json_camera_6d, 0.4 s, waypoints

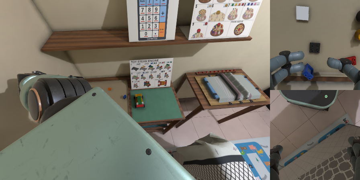R 275 777 678, 0 56 83, 48 -72 49, 126, tips 0 -75 146, 12 74 147, -12 74 147. L -418 67 924, 0 56 83, 7 82 -56, 40, tips 0 30 130, 12 -27 130, -12 -27 130. Base. Head 44 56. Camera 1685, 0 -56 -83
{"right": {"position": [0.275, 0.777, 0.678], "rotation": [-0.875, -0.399, 0.276, 0.485, -0.724, 0.490], "gripper": 0.126, "thumb": [0.000, -0.075, 0.146], "index": [0.012, 0.074, 0.147], "middle": [-0.012, 0.074, 0.147]}, "left": {"position": [-0.418, 0.067, 0.924], "rotation": [0.998, -0.059, 0.035, 0.068, 0.825, -0.561], "gripper": 0.040, "thumb": [0.000, 0.030, 0.130], "index": [0.012, -0.027, 0.130], "middle": [-0.012, -0.027, 0.130]}, "base": [0.000, 0.000, 0.000], "head": [0.766, 0.975]}

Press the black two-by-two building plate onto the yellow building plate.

{"right": {"position": [0.276, 0.777, 0.678], "rotation": [-0.875, -0.399, 0.276, 0.485, -0.724, 0.490], "gripper": 0.126, "thumb": [0.000, -0.075, 0.146], "index": [0.012, 0.074, 0.147], "middle": [-0.012, 0.074, 0.147]}, "left": {"position": [-0.419, 0.067, 0.924], "rotation": [0.998, -0.056, 0.038, 0.068, 0.826, -0.560], "gripper": 0.042, "thumb": [0.000, 0.030, 0.129], "index": [0.012, -0.029, 0.130], "middle": [-0.012, -0.029, 0.130]}, "base": [0.000, 0.000, 0.000], "head": [0.764, 0.975]}
